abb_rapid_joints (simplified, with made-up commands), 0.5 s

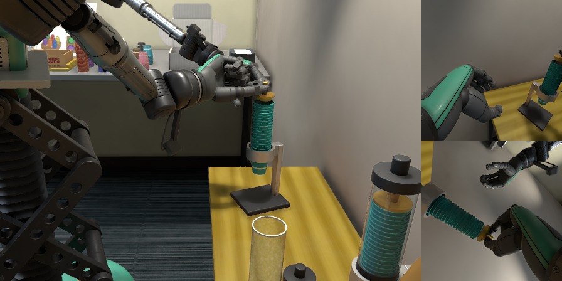R joints 32 84 -79 132 -73 -50 42, 440 -245 254, 95 -31 -1, 31 95 0, 0, tips 16 36 124, 16 56 125, 6 45 62, -10 43 56, -22 42 51. L joints 73 35 -101 94 -5 -7 122, 503 -72 172, -5 -70 -72, -90 34 -28, 41, tips 15 -19 124, 21 -75 125, 4 -75 125, -12 -76 122, -27 -78 109. Torso joints 282. Camera 75 -888 456, 35 85 -39, 93 -37 1
T_ROB_R: MoveAbsJ [32.3,83.6,-78.8,131.9,-73.3,-49.6,41.9], v10, fine, tool0;
T_ROB_R: g_MoveTo 0.0;
T_ROB_R: Set_thumb [16.4,36.0,123.8];
T_ROB_R: Set_index [16.3,56.0,125.1];
T_ROB_R: Set_middle [6.4,45.2,62.3];
T_ROB_R: Set_ring [-10.1,43.2,55.8];
T_ROB_R: Set_little [-22.0,42.0,50.9];
T_ROB_L: MoveAbsJ [72.9,35.4,-101.5,93.5,-5.5,-7.2,122.2], v10, fine, tool0;
T_ROB_L: g_MoveTo 41.2;
T_ROB_L: Set_thumb [15.0,-18.6,124.1];
T_ROB_L: Set_index [21.0,-74.8,125.5];
T_ROB_L: Set_middle [4.1,-74.9,125.1];
T_ROB_L: Set_ring [-12.4,-76.0,121.7];
T_ROB_L: Set_little [-27.4,-77.8,109.3];
Set_torso [281.7];

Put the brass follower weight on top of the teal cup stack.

T_ROB_R: MoveAbsJ [31.3,81.8,-79.4,129.8,-75.0,-50.2,39.7], v30, fine, tool0;
T_ROB_R: g_MoveTo 0.2;
T_ROB_R: Set_thumb [16.4,56.0,115.8];
T_ROB_R: Set_index [19.6,36.9,116.1];
T_ROB_R: Set_middle [6.4,44.6,62.9];
T_ROB_R: Set_ring [-10.3,43.5,55.6];
T_ROB_R: Set_little [-21.6,41.9,50.9];
T_ROB_L: Set_thumb [15.2,-18.1,123.9];
T_ROB_L: Set_index [20.9,-74.9,125.5];
T_ROB_L: Set_middle [4.1,-75.5,125.2];
T_ROB_L: Set_ring [-12.5,-75.9,121.6];
T_ROB_L: Set_little [-27.4,-78.0,109.3];
